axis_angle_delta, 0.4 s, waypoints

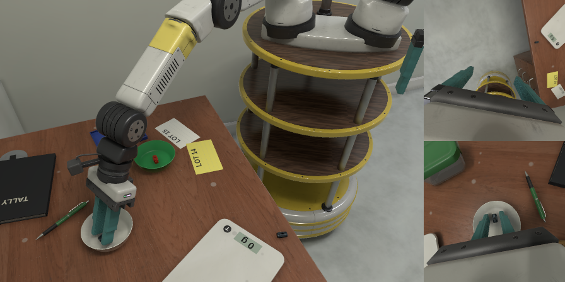R 845 -481 21, 40 -17 -90, -53 -85 -7, 28. L 603 143 324, 0 0 -100, 0 -100 0, 110. Camera 1230 -159 686, -73 -15 -66, -20 98 0

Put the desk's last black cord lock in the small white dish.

right position: 0.1 0.1 1.1
left position: 0.0 0.0 0.0; rotation: -0.60 -0.80 0.10 0.1
